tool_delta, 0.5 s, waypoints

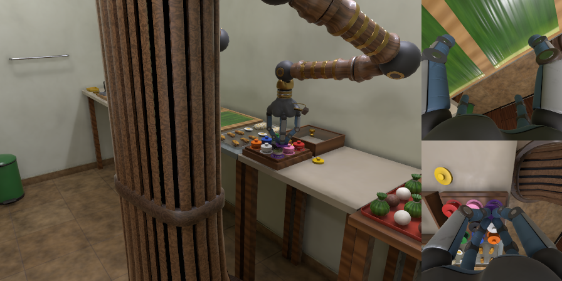R 290 464 1303, 0 100 0, -99 0 17, 11, tips 0 -16 178, 14 0 178, 0 14 178, -16 0 179. L -155 418 1959, 0 100 0, 71 0 -70, 195, tips 0 110 179, 110 0 179, 0 -110 179, -110 0 179. Base. Camera 581, -1 34 94, 100 2 0

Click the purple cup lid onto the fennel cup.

R498517503500500500489t500513492i480500488m500481488r521500488 L500501500 B500500500
